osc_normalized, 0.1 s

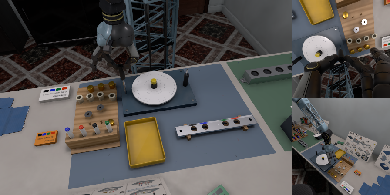R 471 -325 172, -3 -4 -100, -52 -85 5, 14, tips 0 -20 175, 30 95 176, 0 18 178, -30 95 176. Base. Camera 1010 -391 620, -62 18 -77, 34 94 -6

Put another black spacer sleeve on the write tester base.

[0.002, -0.004, -0.013, -0.007, -0.012, 0.000, 1.00, 0.000, 0.000, 0.000, 0.000, 0.000, 0.000, 0.000, 0.000, 0.000, 0.000, 0.000, 0.000, 0.000, 0.000, 0.000]
